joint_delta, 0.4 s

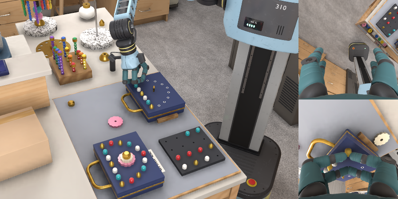R joints 82 89 -92 109 -75 74 14, 392 -359 60, 0 32 -95, -100 -3 -1, 4, tips 19 -10 106, 19 10 105, -19 4 107, -19 -4 107. L joints 144 39 -125 84 -51 98 -55, 471 237 343, 0 0 -100, 0 -100 0, 112, tips 19 66 131, 19 -66 131, -19 -66 131, -19 66 131. Torso joints 618. Base. Camera 1408 128 920, -71 -31 -64, -42 90 3

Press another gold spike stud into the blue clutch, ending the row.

R516497526508524536518511t500493501i500507501m500509501r500491501 L503502501502500502500500 B500500500
